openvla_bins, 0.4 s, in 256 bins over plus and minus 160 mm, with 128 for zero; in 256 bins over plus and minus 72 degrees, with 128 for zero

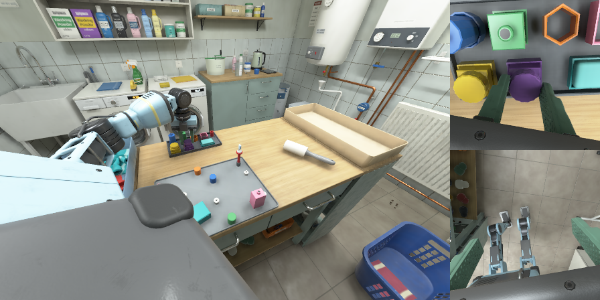R 327 127 44, 0 79 62, 68 45 -58, 110. L -184 -47 735, 0 79 61, 99 -7 10, 38. Base. Head 47 38. Camera 470, 0 -79 -62

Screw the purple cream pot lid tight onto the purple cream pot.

128 128 128 128 128 128 255 127 127 128 127 176 166 64 128 128 128 128 128
